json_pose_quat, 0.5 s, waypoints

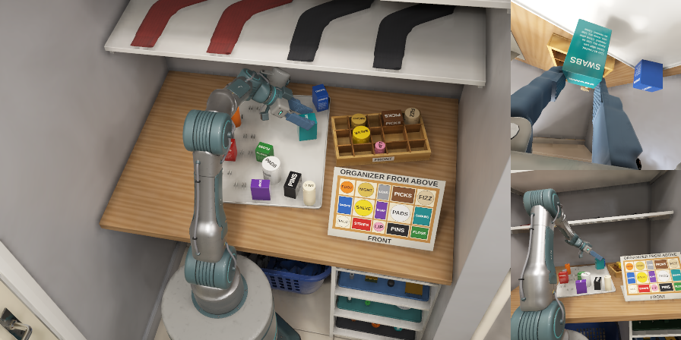R 620 -133 135, 30 -68 -67, 91 40 -1, 47. Base. Camera -626 -467 1526, 56 25 -79, 29 -95 -9
{"arm": {"position": [0.620, -0.133, 0.135], "rotation": [0.340, 0.496, 0.766, -0.227], "gripper": 0.047}, "base": [0.000, 0.000, 0.000]}

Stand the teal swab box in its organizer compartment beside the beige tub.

{"arm": {"position": [0.650, -0.284, 0.159], "rotation": [0.365, 0.236, 0.895, -0.106], "gripper": 0.044}}
